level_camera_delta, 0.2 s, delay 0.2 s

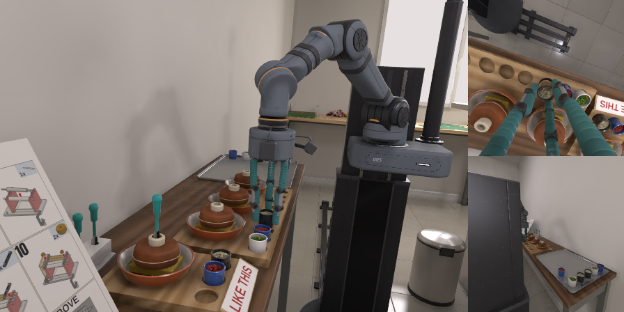R 91 304 751, 1 100 0, 73 -1 -68, 36. Base. Camera 359, 1 22 98, 100 -5 0

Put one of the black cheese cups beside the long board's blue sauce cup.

R499519500500500499498
